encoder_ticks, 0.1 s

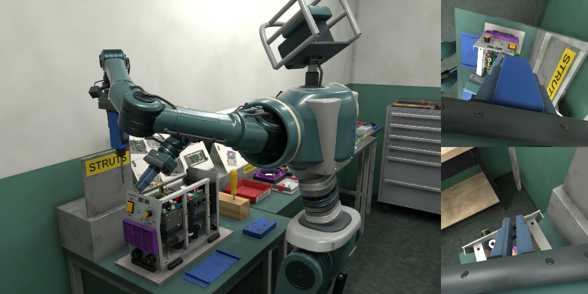R joints 80 -14 -89 70 -110 40 12, 433 313 1069, 19 74 -65, 97 -25 0, 8. L joints 115 59 -92 88 -77 110 -57, 461 352 1235, 0 0 -100, 100 1 0, 42. Torso joints 487. Base. Camera -421 1026 1480, 59 -77 -26, -80 -60 -2
2956,1893,1030,2847,797,2508,2189,8,3356,2714,1005,3051,1171,3299,1394,42,487,0,0,2048

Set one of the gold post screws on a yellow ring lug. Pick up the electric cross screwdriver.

2956,1889,1028,2846,783,2509,2211,0,3357,2714,1006,3051,1171,3300,1395,32,488,0,0,2048
